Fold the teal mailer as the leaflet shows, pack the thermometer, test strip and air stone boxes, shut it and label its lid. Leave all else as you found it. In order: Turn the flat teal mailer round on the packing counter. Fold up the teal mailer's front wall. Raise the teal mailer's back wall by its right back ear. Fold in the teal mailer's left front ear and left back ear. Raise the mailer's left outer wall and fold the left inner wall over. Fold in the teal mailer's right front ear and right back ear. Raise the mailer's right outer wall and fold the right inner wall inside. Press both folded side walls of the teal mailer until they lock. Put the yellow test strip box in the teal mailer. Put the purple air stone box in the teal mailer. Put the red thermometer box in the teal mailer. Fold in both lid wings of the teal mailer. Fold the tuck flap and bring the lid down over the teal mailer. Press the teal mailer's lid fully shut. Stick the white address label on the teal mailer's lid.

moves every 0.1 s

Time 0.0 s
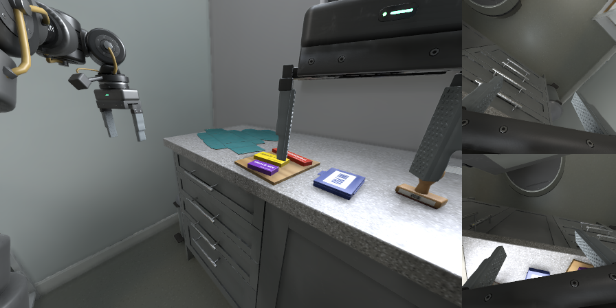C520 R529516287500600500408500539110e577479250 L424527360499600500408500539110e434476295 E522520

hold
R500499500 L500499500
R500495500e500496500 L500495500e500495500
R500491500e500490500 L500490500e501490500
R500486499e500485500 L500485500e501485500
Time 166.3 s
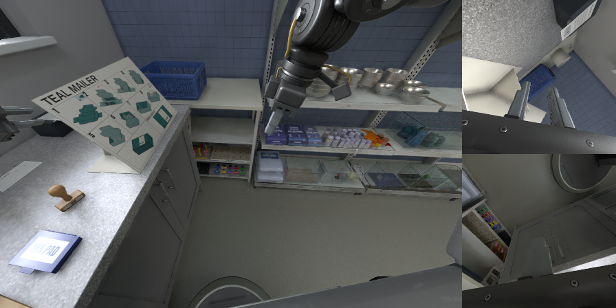C544 R524558331480598506471500404000e598492308 L346564361498545589442427536029e341545238 E492544

L472510552498471502500
L474511551498472502500
L475510547498473502500
L480508539498478502500e528487558
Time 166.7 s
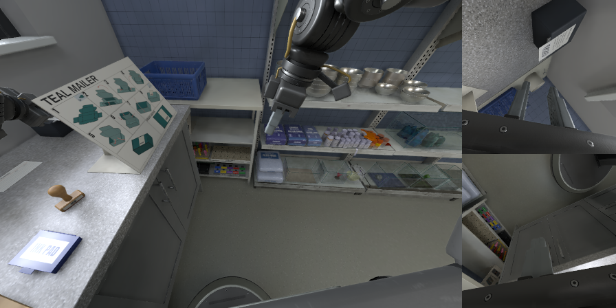C544 R524559331480598506471500404000e598492308 L337568379469547582435426517029e348539263 E492544

L485506529498483501500e526490546
L491502515499490501500
hold
hold
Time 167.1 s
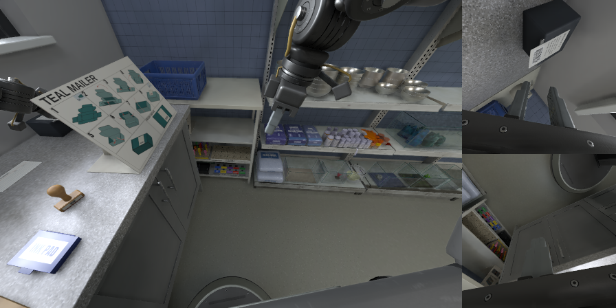C544 R524558331480598506471500404000e598492307 L332569389452548573433426506029e355536275 E492544

hold
hold
L498508500502502505500
L496517500504505510500
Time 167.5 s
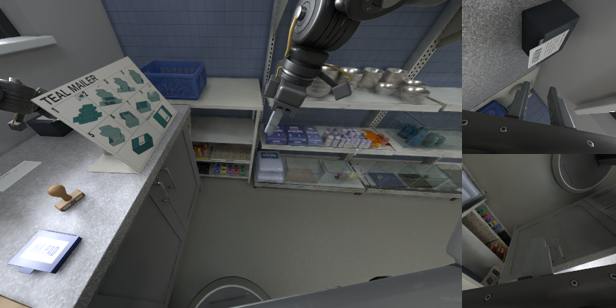C544 R524558331480598506471500404000e598492308 L331570389452547574435424505029e354537275 E492544

L492528499506508516500
L490532499508509518500
L489531502507508516500
R500500500 L489523508505506512500
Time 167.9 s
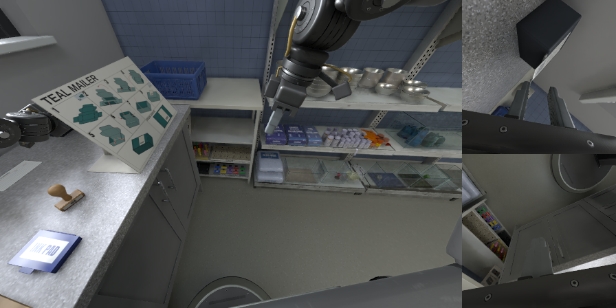C544 R524558331480598506471500404000e598492308 L328582389452529583453412504029e350547269 E492544

L490515514503504508500
L492509517
L491506517
L490505517e511503519
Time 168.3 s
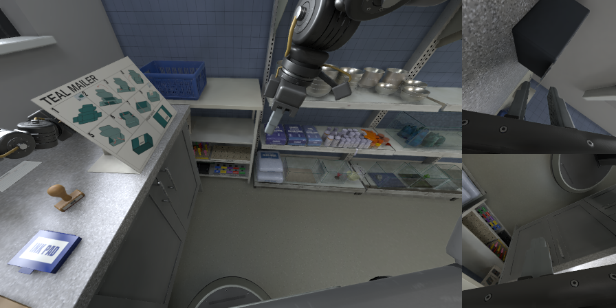C544 R524558331480598506471500404000e598492308 L324586395453524585460408503029e352551274 E492544

L490506516e512502518
L492504516500500500495
L495501510
L498498504500500500495
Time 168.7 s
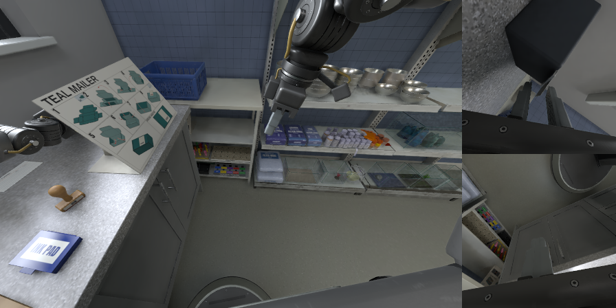C544 R524559331480598506471500404000e598493308 L321589401453524585460408503024e357553281 E492544

L499495499
L500493499500500500495
L500494500
L501495500500500500495
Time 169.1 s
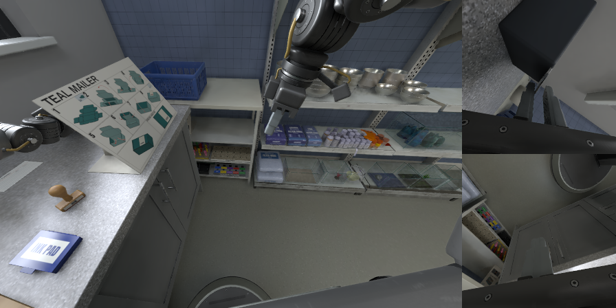C544 R524559331480598506471500404000e598493308 L320587401453524585460408503015e357552281 E492544

hold
L500498500500500500497
hold
L500499500500500500497
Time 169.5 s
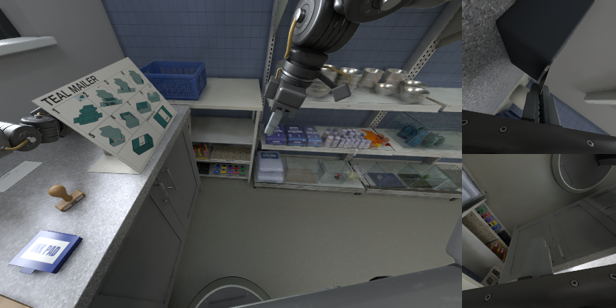C544 R524559331480598506471500404000e598493308 L320586402453524585460408503004e356551281 E492544

hold
hold
hold
L502493498
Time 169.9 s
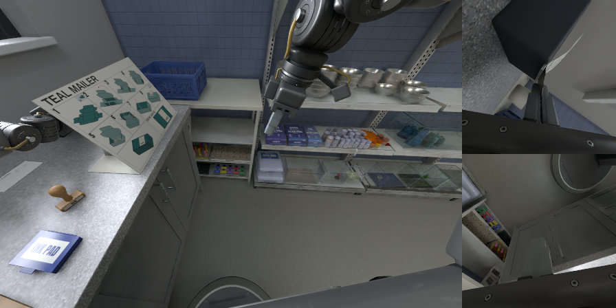C544 R524559331480598506471500404000e598493308 L320585402453523585461408503000e356551281 E492544

L503481496
L504464493500501499500
L508457487500503498500
L514460476499508497500
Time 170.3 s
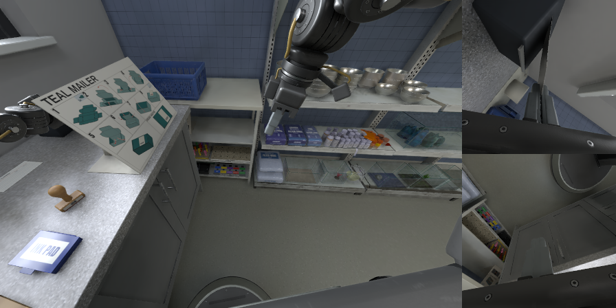C544 R524559331480598506471500404000e598493308 L322574399455524586459409504000e354546275 E492544

L521471465497513496500e479481454
L525482457497517496500
L527490453497519495500
L528493452496520495500
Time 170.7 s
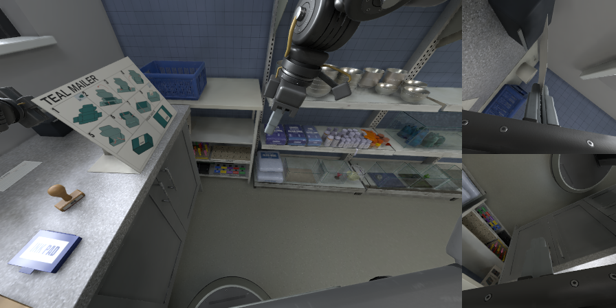C544 R524558331480598506471500404000e598492308 L331564383474529592456411516000e345541256 E492544

L529494452496520494500
L530494451496520494500
L530494450496520494500
L529493450496520495500
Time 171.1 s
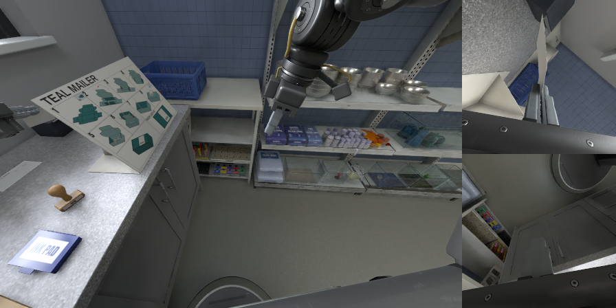C544 R524558331480598506471500404000e598492308 L343562363502535594456416532000e340545236 E492544

L529494449496521495500
L529494450496521494500
L529494449496520494500
L528493451496519495500
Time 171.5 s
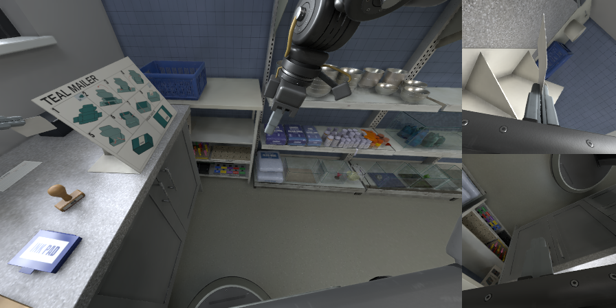C544 R524558331480598506471500404000e598492308 L354559343529538588461421547000e340550222 E492544

L527494453496519495500
L522495461497516496500
L517496471498512496500
L509498484
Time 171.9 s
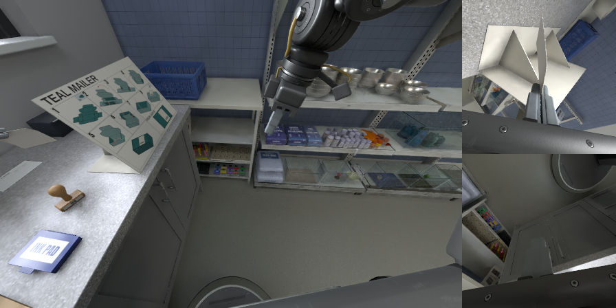C544 R524558331480598506471500404000e598492308 L362557327548539578468425557000e340554214 E492544

L504499494499503499500
hold
hold
hold
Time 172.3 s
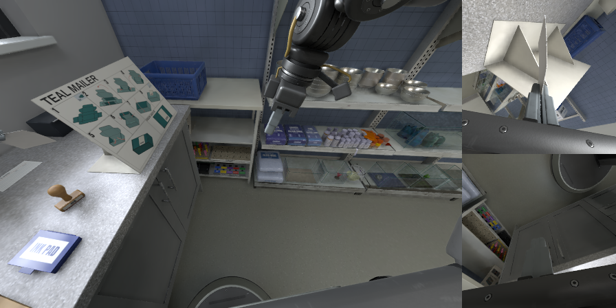C544 R524558331480598506471500404000e598492308 L363556326551539577469426559000e340554214 E492544

B500500503
B500500508
B500500514
B500500521
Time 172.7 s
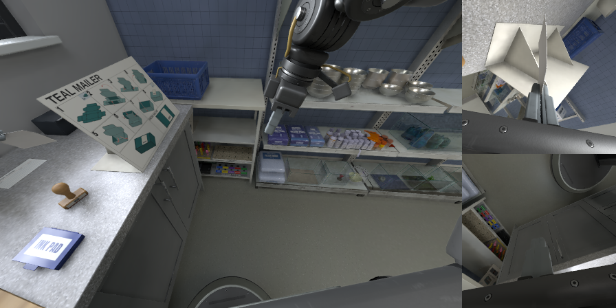C544 R524558331480598506471500404000e598492308 L363556326551539577469426559000e340554214 E492544

B500500527
R499500500 L499500499 B500500533
B500500538
B500500543
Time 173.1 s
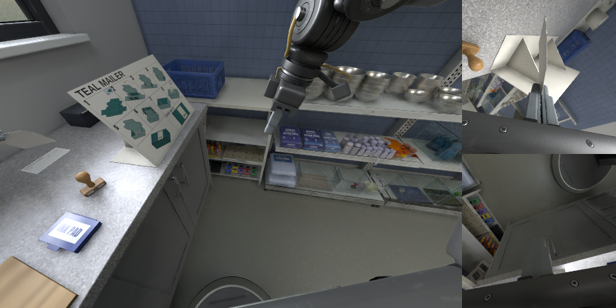C544 R523558331480598506471500404000e596492309 L363556326551539577469426559000e340554211 E492544

B500500548
L500500499 B500500553
B500500558
L499500499 B500500562
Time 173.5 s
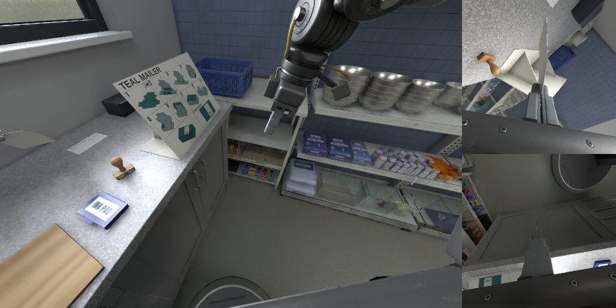C544 R523558331480598506471500404000e598492308 L363557325551539577469426559000e340554214 E492544

B500500566
B500500570
B500500573
R499499500 B500500577
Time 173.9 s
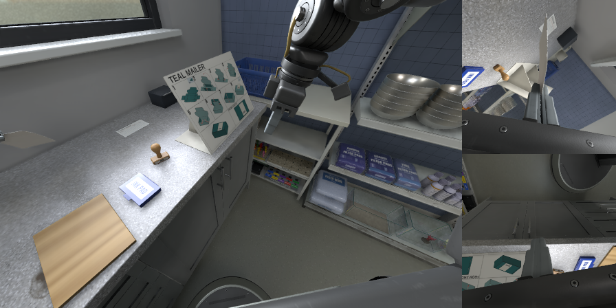C544 R523558331480598506471500404000e598492308 L363557325551539577469426559000e340554214 E492544

L500500499 B500500579
B500500582
R500500499 B500500583
L500499499 B500500584
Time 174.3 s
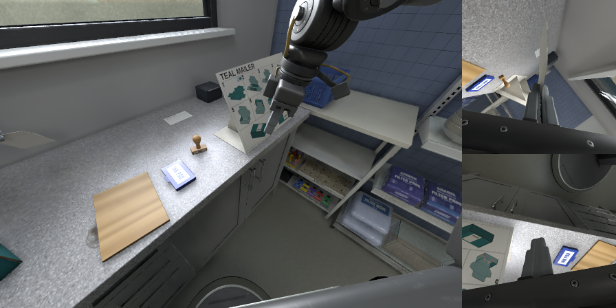C544 R523558331480598506471500404000e597492308 L363557325551539577469426559000e340554214 E492544

B500500585
B500500587
B500500587
B500500585
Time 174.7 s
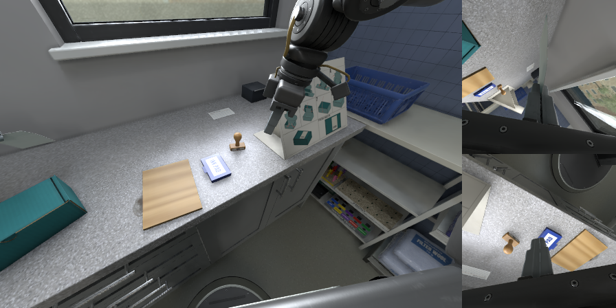C544 R523558331480598506471500404000e597492308 L363556325551539577469426559000e340554214 E492544

B500500586
B500500585
B500500582
B500500580
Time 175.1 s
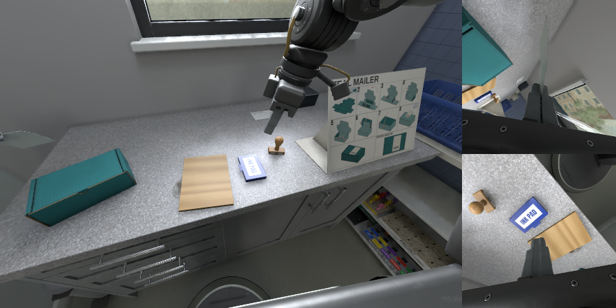C544 R523558331480598506471500404000e597492308 L363556325551539577469426559000e340554214 E492544

B500500577
B500500574
L501500500 B500500571
R501500500 B500500569
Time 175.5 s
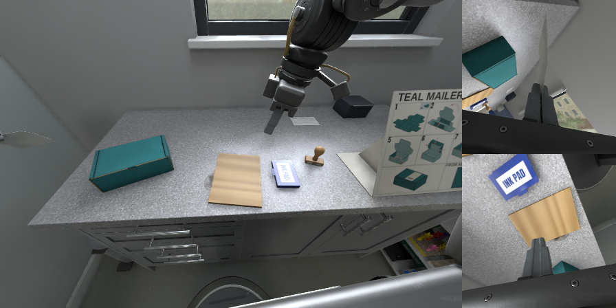C544 R523558331480598506471500404000e595492310 L363556325551539577469426559000e340554209 E492544

B500500565
B500500561
B500500557
L501499501 B500500551
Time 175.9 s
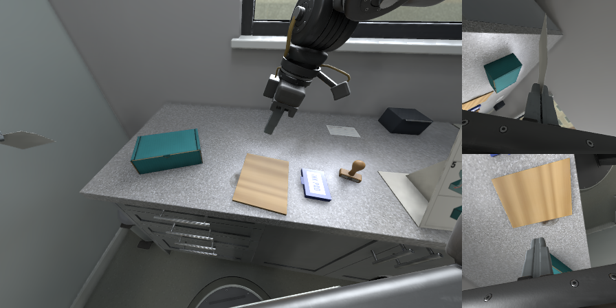C544 R523558331480598506471500404000e598492308 L363557325551539577469426559000e340554214 E492544

B500500545
R501500500 B500500541
B500500536
L501500500 B500500530
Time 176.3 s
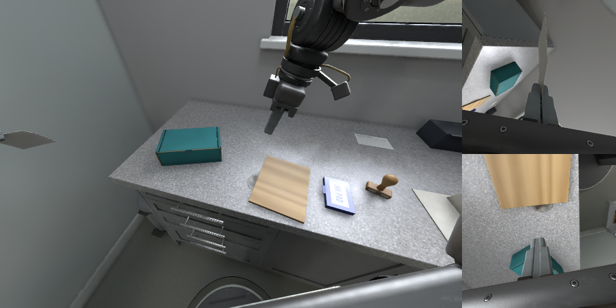C544 R523558331480598506471500404000e598492308 L363556325551539577469426559000e340554214 E492544

R501500500 B500500524
B500500518
R502500500 L501500501 B500500512
B500500506
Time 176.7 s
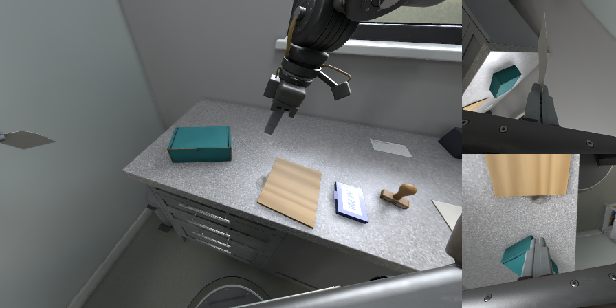C544 R523558331480598506471500404000e597492308 L363557325551539577469426559000e340554213 E492544

L501500501
hold
hold
hold
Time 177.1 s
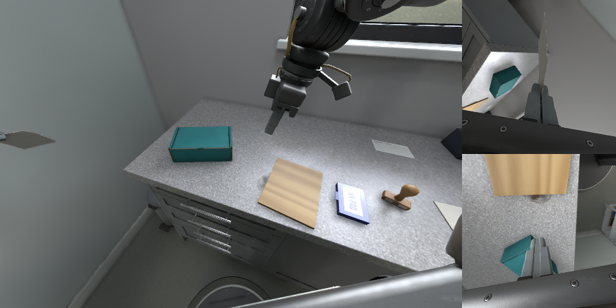C544 R524558331480598506471500404000e598492308 L363557326551539577469426559000e340554214 E492544

R499501503500499500500 L511500503501501500500
R499502507 L523501507502503500500
R499503511500498501500 L538502512503504501500
R498504514500497501500 L548502515503505501500
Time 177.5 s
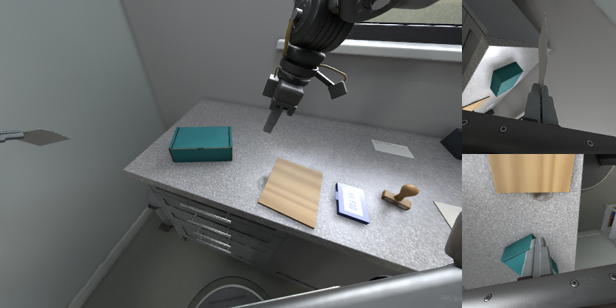C544 R523559334479598505473500404000e597493309 L374557329553538576471424558000e340553215 E492544

R497505518500496502500 L557502517504507501500
R497505520501495502500 L558502517505507501500
R496505521501495502500 L559503517505507501500
R496506522501495501500 L560502517505507501500
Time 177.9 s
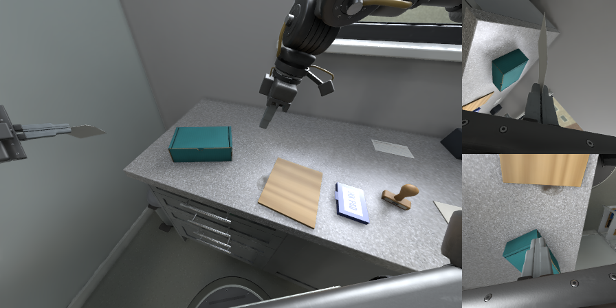C544 R522561342477597504479500402000e596496312 L398558336560534572478420556000e339550224 E492544

R496506523500495501500 L559502517504507501500
R496506523500495502500 L559502518504507501500e503484540
R496506522501495502500 L559503518505507501500e506483543
R496506522501495502500 L559502517505506501500
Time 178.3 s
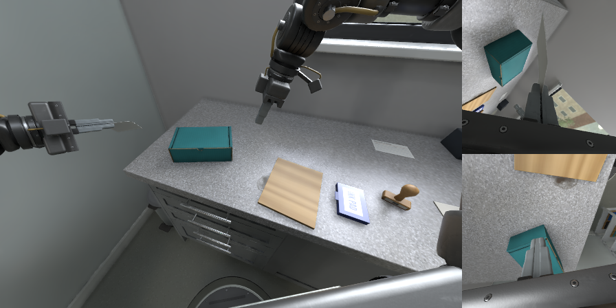C544 R520563350475597503485499401000e592498315 L418559342565531569484417553000e341544240 E492544

R496506522501495502500 L559503517505507501500
R496505523500495502500 L559502518505507501500
R496506522500495502500e489502506 L558503518505507501500
R496506522501495502500 L558502517505506501500
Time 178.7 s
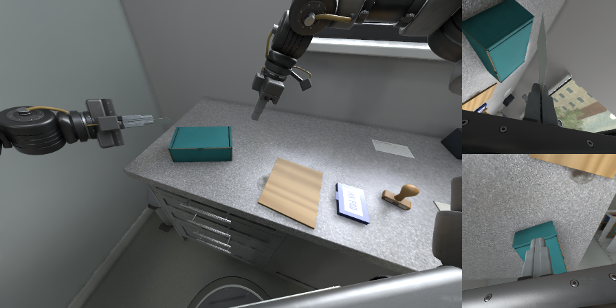C544 R518566360472596501494499400000e588500318 L445561350572528564491413548000e347540261 E492544

R496505521501495502500 L559502517505506501500e527492553
R497505520501495501500 L559502517504507501500e531492552
R497505517500496501500 L556503516504507501500
R497504515501497501500 L552503515504506501500
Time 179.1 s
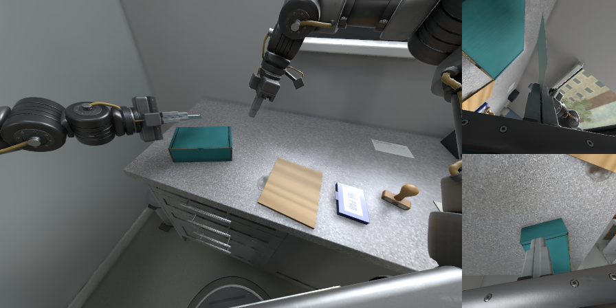C544 R517568368470595499500499400000e583502321 L468562357577525558496410544000e359537282 E492544

R498503511501497501500 L541502512504504501500
R499501508 L530501508503503501500
R499500504 L516500504
R499500501500500500500
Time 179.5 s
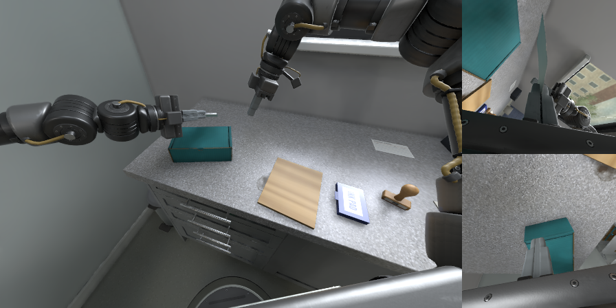C544 R516569371469595500502500400000e580503322 L479562360579524556499409541000e367538292 E492544

R499500500
hold
hold
hold
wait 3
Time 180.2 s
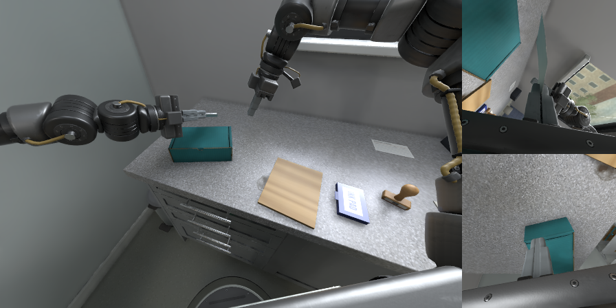C544 R516569371469595499502500400000e580503322 L479562360579524556499409541000e368538292 E492544

L498510497
L497520495e497511499
L498526495
R498500500 L499524496500500499500
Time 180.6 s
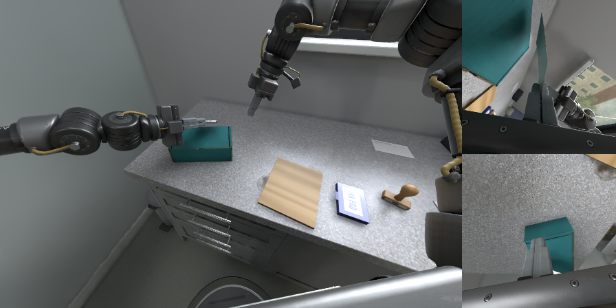C544 R516569371469595500502500400000e580503322 L478568359579524556499409541000e367542292 E492544

R491502501 L500521496
R480505502 L500516495501500500500
R468508504500499500500 L500512494502500500500
R458510505 L500512493503500500500
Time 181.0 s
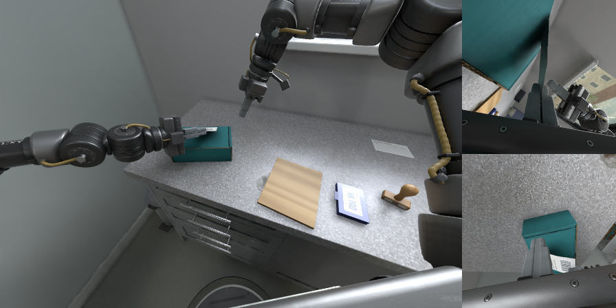C544 R507571372469595499503500400000e574504324 L478576356579523557498408539000e366548292 E492544

R454510505 L500512494503500500500
R453511505 L500512494504500500500
R454511505 L500512495505500500500
R454513504 L500512496506500500500
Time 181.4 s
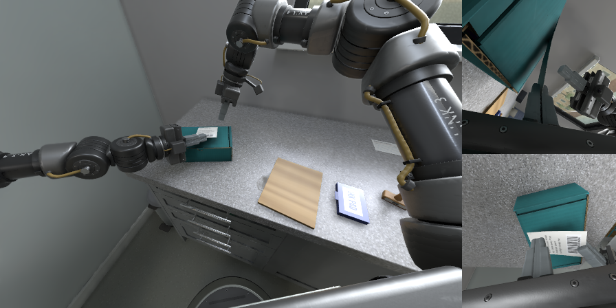C544 R491575374469595499503500400000e556508327 L478580354579520558498406534000e365554291 E492544

R459518503500499501500 L500512497507500500500
R466523502 L500511497507500500500e500514499
R478523501 L501507498e501509500
R488518500 Le500502500
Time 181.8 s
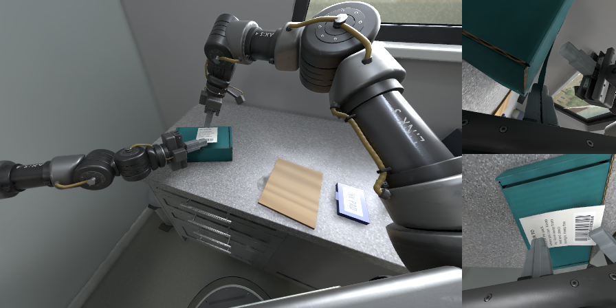C544 R477584375469595498504500400000e543515328 L478585353579515559498404527000e365560291 E492544

R495513500
R498511500 L501500500
hold
hold
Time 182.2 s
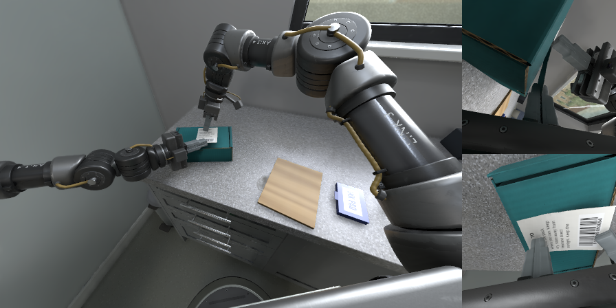C544 R475588375469595499504500400000e542518330 L478585354579515559499404526000e365560291 E492544

hold
L500498500501500500510
L500497500501500500512
L500496499500500500500
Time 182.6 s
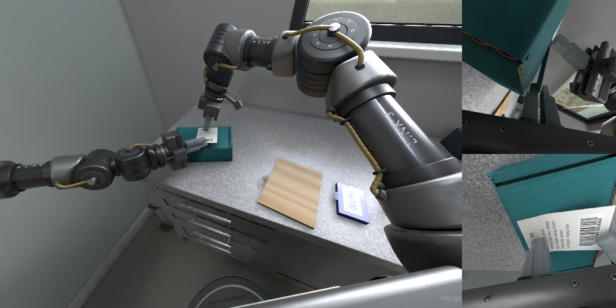C544 R475588375468595499504500400000e542518330 L478584354579515560499403526012e365560291 E492544

L499496497
L495497489498501500500
R501502500500500499514 L488496481497501500513
R501502497501500499500 L473492481495500500500
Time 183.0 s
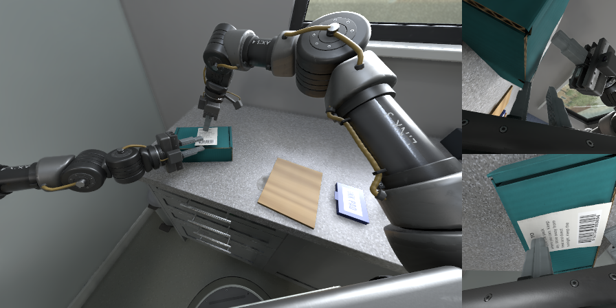C544 R475588375469595498504500400001e542518330 L475583349579517559499404529025e362558288 E492544

R501502493501500500529 L462488485494500500520
R501502492 L453483492492500500500
R501502493501500500520 L451481498492500500524e474475457
R500502491e507495499 L449479502491500499500e479477459
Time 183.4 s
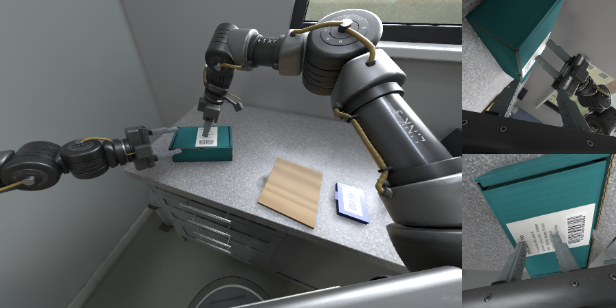C544 R475588372469595500504501400042e546517330 L459577346579522557499407537059e351550272 E492544

R500502492500500500515 L449479502491500499524e483481461
R500501490 L448478503492500500500
R501501491499500500515 L448479502492500500524
R501501490 L450479502492501500500
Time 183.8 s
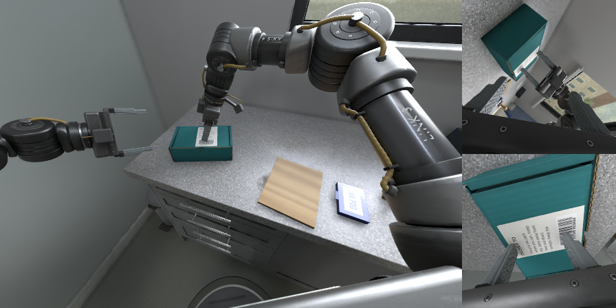C544 R476587368469595501504502400072e548515330 L436567346579528554498413549101e345544257 E492544

R501501491499500500515 L453480502492500500513
R500501490 L462484502493500500500
R500500491 L473488501495500500500
R500491494 L485493501
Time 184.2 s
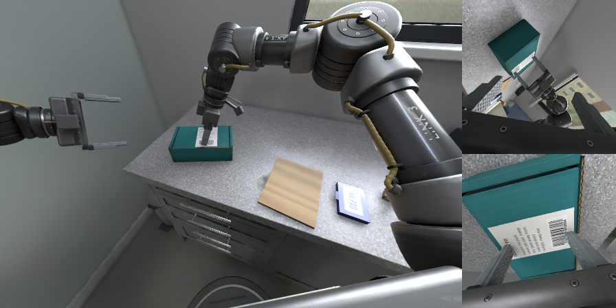C544 R476587364469595500504501400086e551515330 L422561347579532551498417556110e343542250 E492544

R502480497499500500500
R509467498499501500500
R518462496499503500505
R533465494499506501500
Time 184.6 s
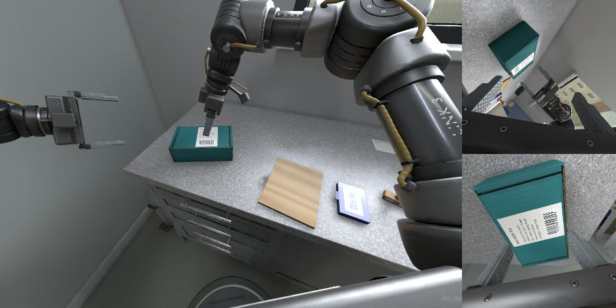C544 R480574363469595500501500400091e554508327 L421560347579533551498417556110e343542250 E492544

R545473491500507502510e551482493
R553479490500508502500
R554480490500509502504
R553482490500509501500
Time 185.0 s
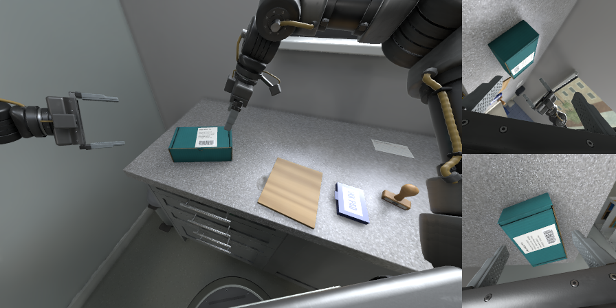C544 R501566359466594504489501401100e575503324 L421561347579533551498417556110e343542250 E492544

R552482490500508501504
R553482490500508501500
R553482490499509502504e549496478
R551482491499509502500e545496476
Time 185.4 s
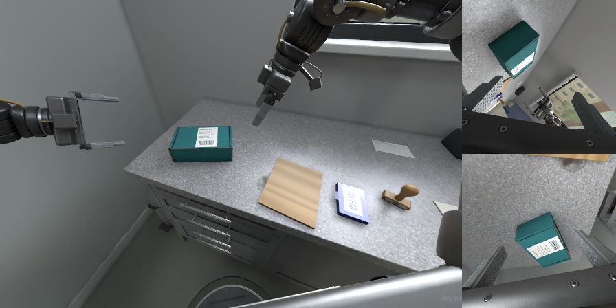C544 R519560356465593508479501402108e597502316 L421561347579533551498417556110e343542250 E492544

R547484491500508501500e539495475
R537488493500506500500e530496479
R526491495500504500500e520497484
R513495498
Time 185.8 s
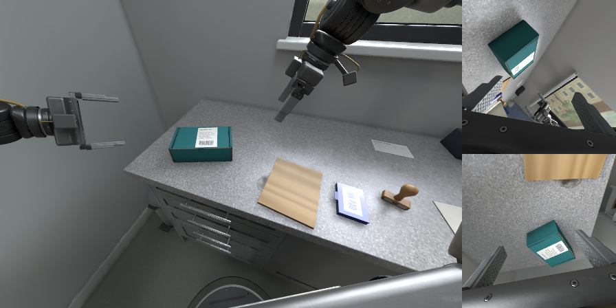C544 R535554353464593512470500405108e609501308 L421561347579533551498417556110e343542250 E492544

R505498499
hold
hold
hold
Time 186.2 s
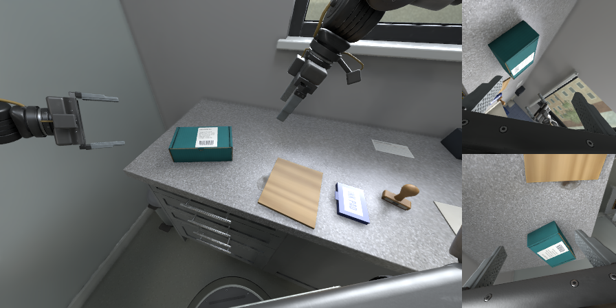C544 R536554353464593511470500405108e610501307 L421561347579533551498417556110e343542250 E492544

hold
hold
hold
hold
